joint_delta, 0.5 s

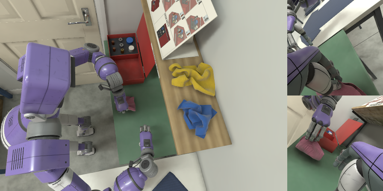R joints 61 46 -32 99 103 -69 -56, 481 -123 120, 4 36 -93, 13 92 36, 62, tips 15 8 125, 21 85 125, 4 85 125, -12 86 121. L joints 66 43 -49 130 65 -77 -13, 380 53 101, 8 6 -99, -18 98 4, 0, tips 15 -42 124, 23 -52 125, 6 -51 126, -13 -47 122. Torso joints 419. Base. Camera 364 -247 1113, 15 34 -93, 98 -15 11

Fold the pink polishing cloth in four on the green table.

R463548552533535524510499t500500500i500500500m500500500r500500500 L581497570522571437629500t506463478i496521489m499514493r500500500 B500500500
